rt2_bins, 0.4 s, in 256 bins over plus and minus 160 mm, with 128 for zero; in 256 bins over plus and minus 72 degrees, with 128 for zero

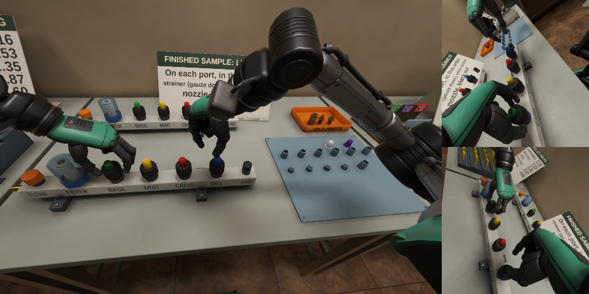R 393 -97 167, 0 0 -100, 82 57 0, 13, tips 15 27 125, 15 67 125, 7 43 74, -10 40 66, -22 39 60. L 463 115 88, -1 0 -100, -1 100 0, 44, tips 15 -17 124, 24 -76 125, 6 -76 125, -10 -40 65, -21 -39 59. Base. Head -19 36. Camera 149 -28 410, 67 -26 -69, -32 -95 5

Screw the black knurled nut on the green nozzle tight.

0 128 128 128 128 128 128 221 128 128 128 128 128 128 128 128 128 128 128 128 128 128 128 128 127 128 128 129 191 138 128 128 128 128 128 128 128 128 128 128 128 129 128 128 128 128 128 128 128 128
